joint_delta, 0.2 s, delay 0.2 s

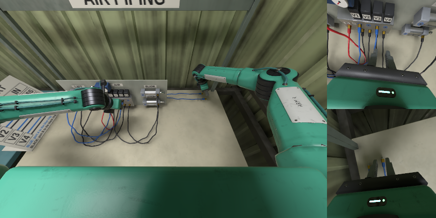R joints 85 25 -112 61 -105 87 -47, 726 -329 75, -3 -50 -87, -100 5 1, 24. L joints 87 64 -103 133 48 -68 74, 515 259 174, 50 -4 -87, -7 -100 0, 24. Torso joints 745. Base. Head 0 53. Camera 131 1 667, 60 0 -80, 0 -100 0

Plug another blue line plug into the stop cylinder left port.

R492495498490497494502500 B500500500
